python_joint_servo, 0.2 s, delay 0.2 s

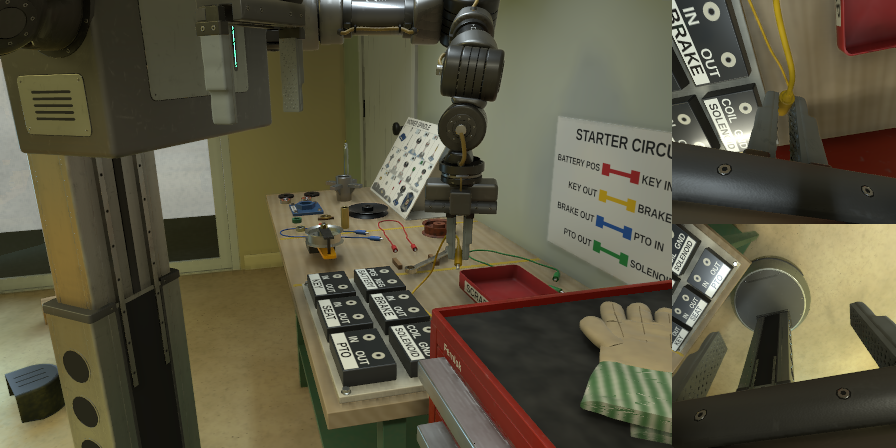R joints 140 26 -115 141 -54 27 -156, 344 -177 420, 0 0 -100, 0 -100 0, 110. L joints 90 27 -114 110 -69 -8 -87, 459 206 152, 0 3 -100, 98 20 0, 11. Torso joints 875. Base. Camera 630 -616 454, -42 86 -29, 90 42 -3
right.servo_j([2.452, 0.454, -2.011, 2.465, -0.946, 0.478, -2.724])
right.gripper.move(0.110)
left.servo_j([1.579, 0.473, -1.992, 1.920, -1.204, -0.132, -1.512])
left.gripper.move(0.011)
torso.move(0.875)
base.move(0.000, 0.000, 0.000)

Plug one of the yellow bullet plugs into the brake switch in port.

right.servo_j([2.458, 0.456, -2.008, 2.463, -0.946, 0.487, -2.725])
left.servo_j([1.665, 0.329, -2.112, 1.923, -1.264, 0.022, -1.113])
left.gripper.move(0.000)
torso.move(0.872)
